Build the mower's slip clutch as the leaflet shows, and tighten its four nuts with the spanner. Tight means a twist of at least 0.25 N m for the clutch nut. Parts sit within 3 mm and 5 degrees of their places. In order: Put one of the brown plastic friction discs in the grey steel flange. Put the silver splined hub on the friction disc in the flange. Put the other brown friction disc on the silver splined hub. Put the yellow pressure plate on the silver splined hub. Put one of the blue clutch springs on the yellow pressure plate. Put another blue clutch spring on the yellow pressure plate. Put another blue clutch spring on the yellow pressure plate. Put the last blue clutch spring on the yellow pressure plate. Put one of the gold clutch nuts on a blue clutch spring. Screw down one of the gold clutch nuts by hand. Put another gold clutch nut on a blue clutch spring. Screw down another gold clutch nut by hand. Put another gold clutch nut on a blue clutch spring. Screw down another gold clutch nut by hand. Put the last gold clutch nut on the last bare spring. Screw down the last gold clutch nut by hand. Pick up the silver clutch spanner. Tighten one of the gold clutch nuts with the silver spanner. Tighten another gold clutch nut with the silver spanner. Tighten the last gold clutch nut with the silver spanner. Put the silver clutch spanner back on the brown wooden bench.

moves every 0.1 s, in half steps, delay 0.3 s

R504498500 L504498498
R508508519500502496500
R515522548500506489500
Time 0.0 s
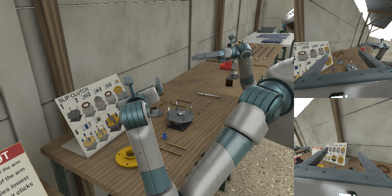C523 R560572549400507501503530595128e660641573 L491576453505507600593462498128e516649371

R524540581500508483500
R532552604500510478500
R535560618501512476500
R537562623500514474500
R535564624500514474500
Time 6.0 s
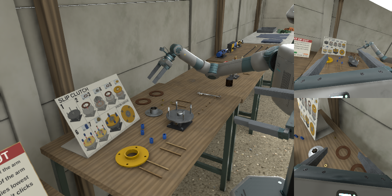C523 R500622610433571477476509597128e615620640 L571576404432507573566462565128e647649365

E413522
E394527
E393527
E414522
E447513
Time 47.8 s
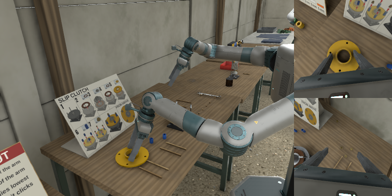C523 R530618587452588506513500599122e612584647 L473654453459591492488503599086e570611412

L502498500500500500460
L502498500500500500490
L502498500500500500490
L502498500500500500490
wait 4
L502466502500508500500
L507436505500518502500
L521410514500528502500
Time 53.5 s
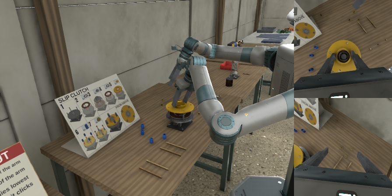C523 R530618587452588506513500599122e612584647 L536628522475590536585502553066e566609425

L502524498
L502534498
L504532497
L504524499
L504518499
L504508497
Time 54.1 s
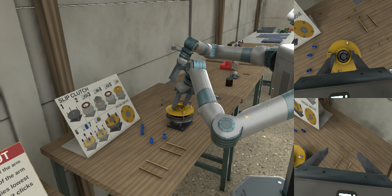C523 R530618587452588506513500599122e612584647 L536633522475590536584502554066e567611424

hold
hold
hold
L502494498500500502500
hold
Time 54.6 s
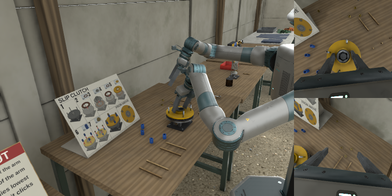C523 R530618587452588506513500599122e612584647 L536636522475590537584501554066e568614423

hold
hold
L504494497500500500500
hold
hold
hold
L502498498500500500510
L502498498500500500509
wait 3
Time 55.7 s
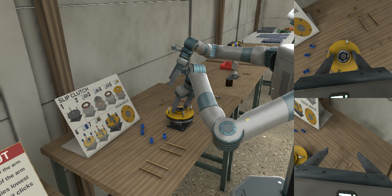C523 R530618587452588506513500599122e612584647 L536636522476589537584501554075e568614423

hold
hold
L502470498498496502500
L500444498498490502500
L497418494498486502500
L489412486500482500492e481434508
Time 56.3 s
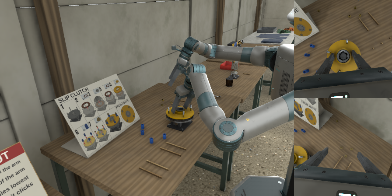C523 R530618587452588506513500599122e612584647 L536636522475590537584501554075e568614423

L466416462500480500500e487434486
L441432434502476500492
L424464411502472500500
L418496400502466500494
L420532401500464500500
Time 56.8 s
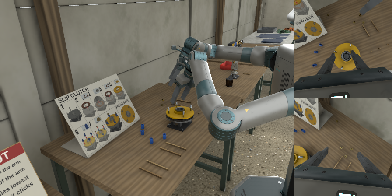C523 R530618587452588506513500599122e612584647 L531619517470590533576502565060e565601422

L427556406500462500493
L433572413500460502500
L435576415500456502493
L435580417500454502500
L435578417500456502496
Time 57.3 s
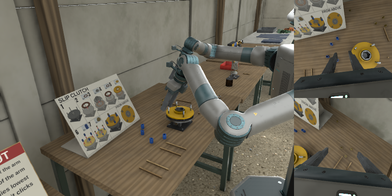C523 R530618587452588506513500599122e612584647 L514625497463590525557501582047e568604411

L446570429500462502500
L459552443500470502500
L475530466
hold
hold
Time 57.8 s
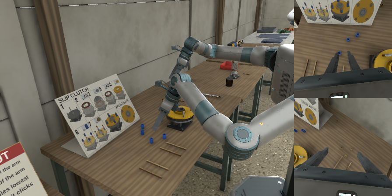C523 R530618587452588506513500599122e612584647 L501641481457589513530500596036e573611405

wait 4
L502496502
hold
hold
L502498500
hold
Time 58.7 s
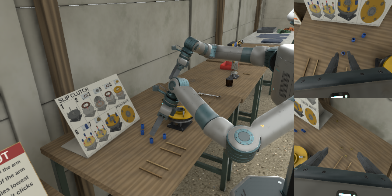C523 R530618587452588506513500599122e612584647 L499643479456589512527501596036e573612405

hold
L490518500
L480538502
L478548502
L486544503
L494536501
L500532500
L502520498
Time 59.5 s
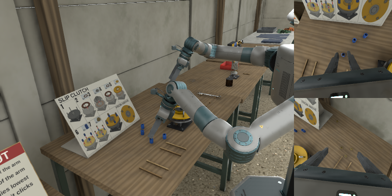C523 R530618587452588506513500599122e612584647 L496649480456589512527500596036e573615406

hold
hold
L502498500
hold
L502498500502500500464
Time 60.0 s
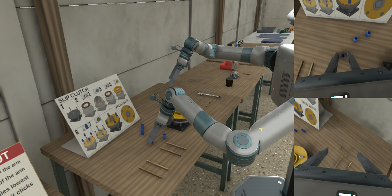C523 R530618587452588506513500599122e612584647 L496654480456589512527501596036e574617406

hold
hold
hold
hold
hold
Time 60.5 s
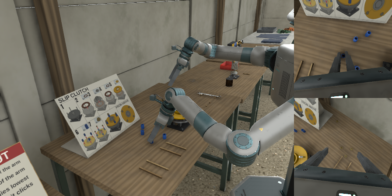C523 R530618587452588506513500599122e612584647 L496654480456589512527500596017e574617406

L502470500
L505440503500502500500
L513414516500504500500
L525408534500506500500
L541414555500506500500
L553418573500506500500
L563424586500508500500
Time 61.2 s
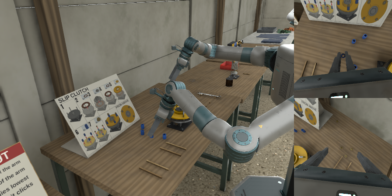C523 R530618587452588506513500599122e612584647 L497643482456589513528500596017e572612407

L569428587500508500500
L577432585500508500500e475460552
L583436582500510498500e475434541
L584440576500510498500e479418526
L580450568502510498500e482412524
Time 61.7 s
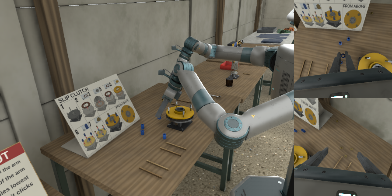C523 R530618587452588506513500599122e612584647 L510627499457589516533500594017e566604417

L563472551e489438516
L541494533
L521514516
L509520506500502500500
L504518499
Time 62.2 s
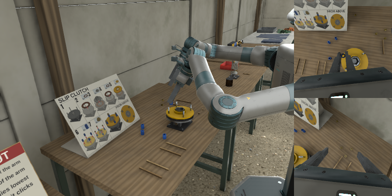C523 R530618587452588506513500599122e612584647 L524618512458589518538500592017e563590422

L502512498
L502508498
L502506498
hold
hold
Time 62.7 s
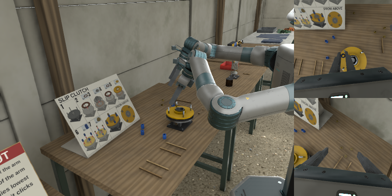C523 R530618587452588506513500599122e612584647 L526622514458589518539500592017e563591422

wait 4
L502498498
hold
hold
L495498505
L486498513
L479498520
L477498521
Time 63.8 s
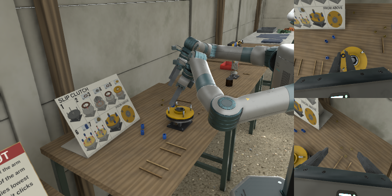C523 R530618587452588506513500599122e612584647 L525623514458589518539500592017e563592422

L483500516
L488502510
L495508505
L498516502
L502526500
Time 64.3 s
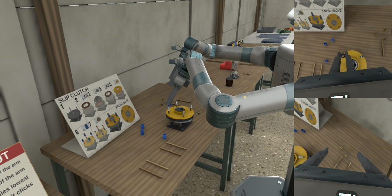C523 R530618587452588506513500599122e612584647 L521623518458589518539500592017e562591426

L502534498
L502540498
L502540498
L502532498
L502522498
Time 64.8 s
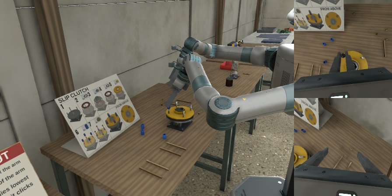C523 R530618587452588506513500599122e612584647 L521629518458589518539500592017e563595426

L504514497
L504508499
hold
hold
hold
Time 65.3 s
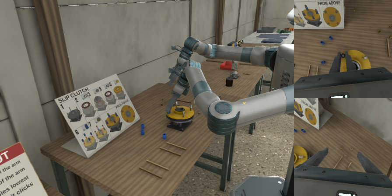C523 R530618587452588506513500599122e612584647 L521634518458589518539500592017e563598426

L502500498500500500510
hold
hold
hold
hold
hold
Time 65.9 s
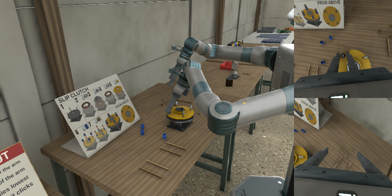C523 R530618587452588506513500599122e612584647 L521635518458589518539500592027e563598426

L502472500500502500500
L502448498500504500500
L497428494
L491432487500506500503
L471456467500506500500
L451486448500508500500
L429514438502508500500
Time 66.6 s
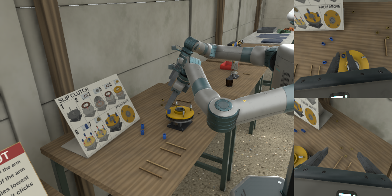C523 R530618587452588506513500599122e612584647 L520628518458589519541500591027e563594426

L415534441502512502503
L409550448500514502500
L410560454500514502500
L415566457500514502500
L421568458500514502500
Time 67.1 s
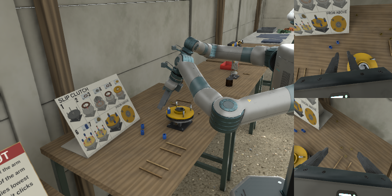C523 R530618587452588506513500599122e612584647 L509626509460589522546499589033e564593419

L436560465501512504500
L454544472501510504503
L475526484
hold
hold
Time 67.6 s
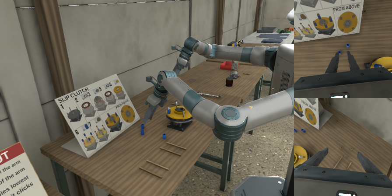C523 R530618587452588506513500599122e612584647 L490641499462589526556499583036e566600416

L502498500500500500500
hold
hold
hold
L493516505
L483536509
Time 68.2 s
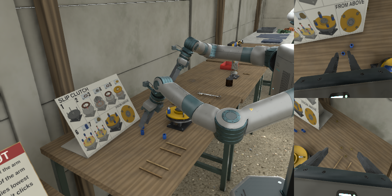C523 R530618587452588506513500599122e612584647 L487643498462589527557500582036e566601416

L482546512
L487542507
L496536503
L502530500
L502520500
hold
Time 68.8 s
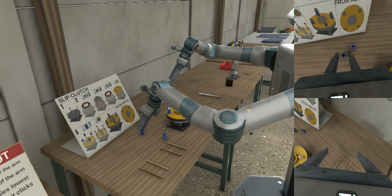C523 R530618587452588506513500599122e612584647 L484651500462589527558500582036e566604419

hold
hold
hold
L504498497500500500463
hold
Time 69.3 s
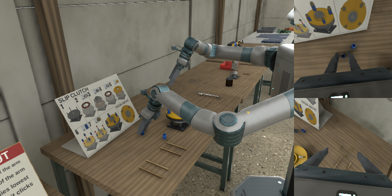C523 R530618587452588506513500599122e612584647 L484654500462589527557500582036e566606419

L502498498
hold
hold
L502498500
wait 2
L504468499500502500500
L508440499500504500500
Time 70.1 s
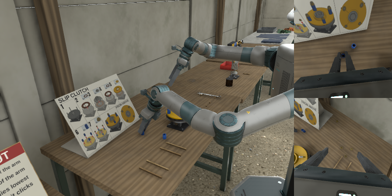C523 R530618587452588506513500599122e612584647 L484654500462589527557500582017e566606419

L526414495500506502500
L549410493500506500500
L579418489500506500500
L599426487500508500500
L614432491500510498500
L620434498500512498500
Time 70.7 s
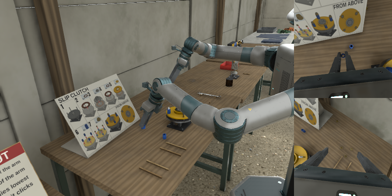C523 R530618587452588506513500599122e612584647 L489641499462588528560500580017e567599414

L621434504500514498500
L622438507500514498500
L626444509502514498500
L625452507500514498500
L617464504500512498500
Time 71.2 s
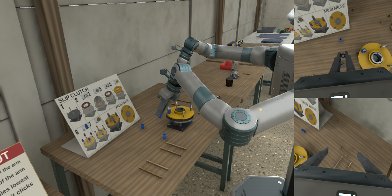C523 R530618587452588506513500599122e612584647 L513626499464588531566501575017e570594404

L600476501500512498500
L575492500
L551502500
L529512501
L514518499
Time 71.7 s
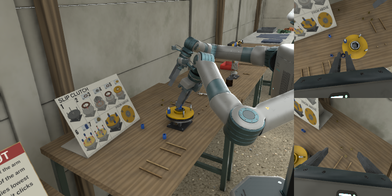C523 R530618587452588506513500599122e612584647 L537618499467588534572501569017e571591399

L506516499
L504512499
L502508500
L502506500
L502504500
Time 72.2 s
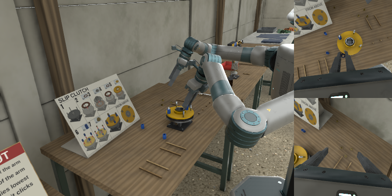C523 R530618587452588506513500599122e612584647 L542621500468589534573500568017e572593399

hold
hold
hold
L498498509
L494498520
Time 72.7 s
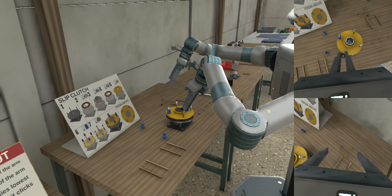C523 R530618587452588506513500599122e612584647 L542623500468589534573500568017e572594398

L489498529
L490500530
L490500524
L495502517
L498508509
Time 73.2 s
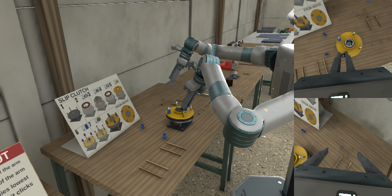C523 R530618587452588506513500599122e612584647 L540623504469589534573500568017e570594402

L500516502e502508498
L502526500
L502534498
L502540498
L502540498
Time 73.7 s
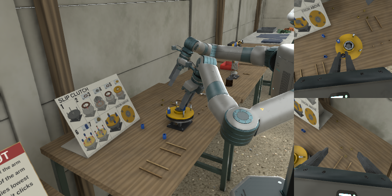C523 R530618587452588506513500599122e612584647 L539625506468589534573500568017e570595404

L502532500
L504524499
L502512500
L502508500
hold
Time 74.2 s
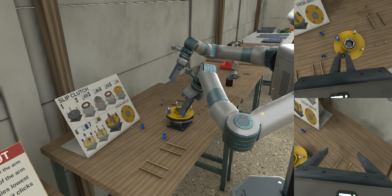C523 R530618587452588506513500599122e612584647 L539633506468589534573500568017e571600403

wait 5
L504500499
hold
hold
L502500500500500500511
hold
hold
hold
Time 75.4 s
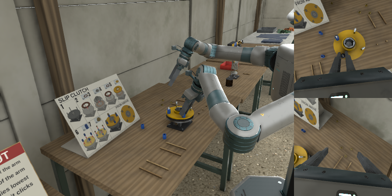C523 R530618587452588506513500599122e612584647 L539634506468588534573500568017e571601403

hold
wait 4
L502470500500502500500
L502444498500504500500
L496426489500504500500
L489432476500506498503
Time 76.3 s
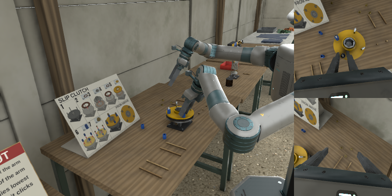C523 R530618587452588506513500599122e612584647 L539634506469589534573500568028e571600403

L470460447500506498500
L451490422500506500500
L437530412500508500500
L432558421498510500504
L428582440498512500500
